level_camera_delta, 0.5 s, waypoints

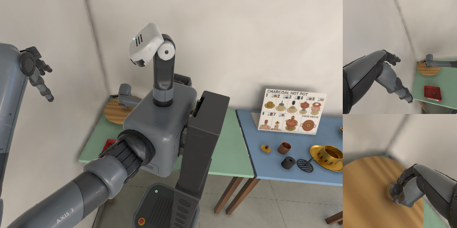R -296 827 983, 1 100 1, -25 0 97, 39, tips 17 19 123, 26 74 125, 6 74 124, -13 42 59. L -355 298 435, 13 94 31, 47 21 -86, 96, tips 17 13 122, 29 -106 123, 6 -107 125, -18 -107 121. Base. Camera 1678, 3 68 73, 100 -5 0

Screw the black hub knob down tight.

R500500499498373499501t499500500i500500500m500501500r500499508 L500500500500500500500t500500500 B500500500
